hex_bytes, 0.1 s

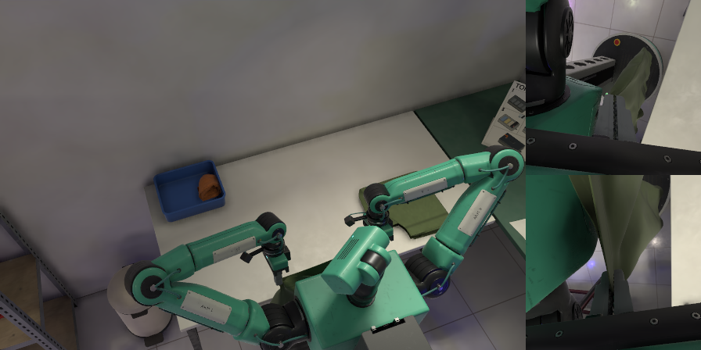R 362 1386 724, 13 93 -34, -31 37 88, 3. L 36 1372 613, 11 93 -36, -32 37 87, 2. Base. Camera 1650, -1 80 60, 100 1 0

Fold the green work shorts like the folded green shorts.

800800800800800800FA9800800800800800800FFF800800800
